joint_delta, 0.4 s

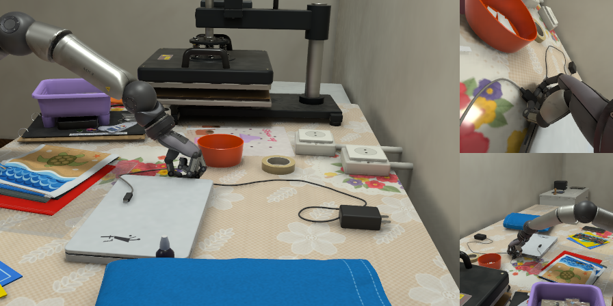R joints 119 16 -47 67 47 -27 -20, 534 -544 6, -6 -3 -100, 69 -72 -2, 7, tips 17 25 91, 17 51 92, 5 38 52, -8 36 47. Torso joints 578. Camera 5 -1340 430, 59 72 -35, 78 -63 2

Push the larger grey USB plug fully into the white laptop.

R502503499500499500497493t501515492i500487493m500500500r500500500
